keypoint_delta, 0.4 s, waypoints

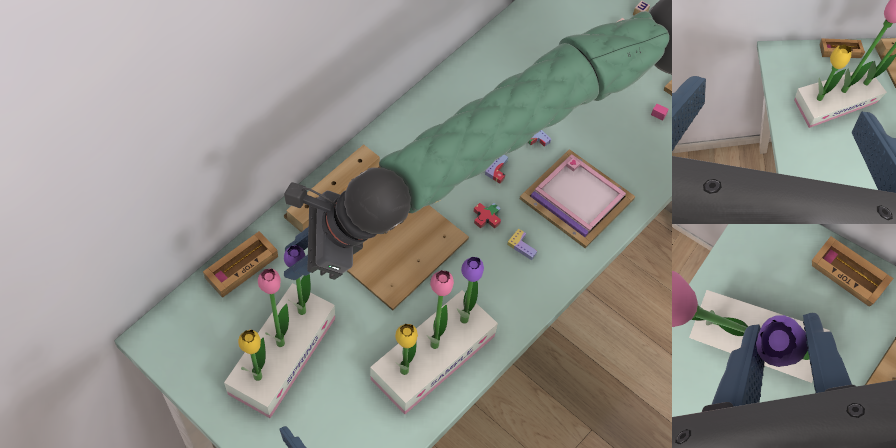R -100 1373 757, -58 81 2, 1 -2 100, 30. L -150 1284 429, -44 50 74, 88 7 48, 110. Base. Camera 2390, -2 86 51, 100 3 0

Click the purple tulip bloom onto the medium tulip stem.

R500508501500500511500500488 L500500500500500500500500500
